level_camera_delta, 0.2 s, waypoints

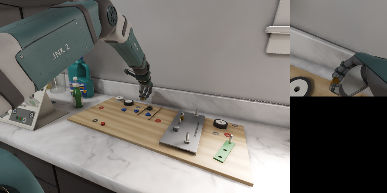R -2 301 831, -22 96 18, 62 0 78, 13, tips 15 32 124, 24 60 125, 6 60 125. Base. Camera 362, 1 34 94, 100 -3 0

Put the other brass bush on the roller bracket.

R529451458500500500487t501507498i500497500m500496499 B501500501
